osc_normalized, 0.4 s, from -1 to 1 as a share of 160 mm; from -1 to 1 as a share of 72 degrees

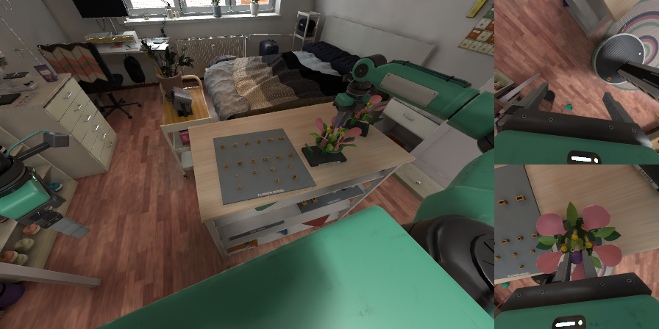R 532 -591 1040, 1 1 -100, -15 -99 -1, 22. L 411 285 1103, -1 0 -100, -83 -55 0, 110. Base. Camera 136 -19 1448, 60 -24 -76, -36 -93 1

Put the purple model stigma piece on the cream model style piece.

[-0.004, 0.002, -0.054, -0.003, 0.002, 0.000, 1.00, -0.001, 0.002, 0.000, 0.000, 0.000, 0.000, -1.00, 0.000, 0.000, 0.000]
